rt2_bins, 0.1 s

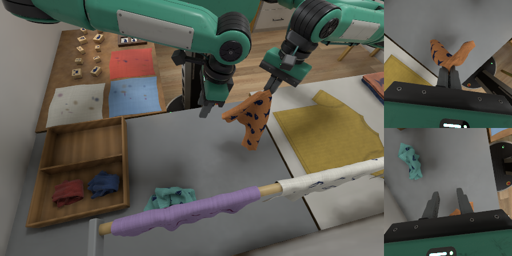R 529 -167 317, -3 -17 -98, -98 17 0, 36. L 523 35 316, 10 -19 -98, -85 -53 1, 2. Base. Camera 826 -283 719, -50 15 -85, 24 97 3

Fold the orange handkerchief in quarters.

0 128 128 128 128 128 128 171 128 128 128 128 128 128 254 128 128 128
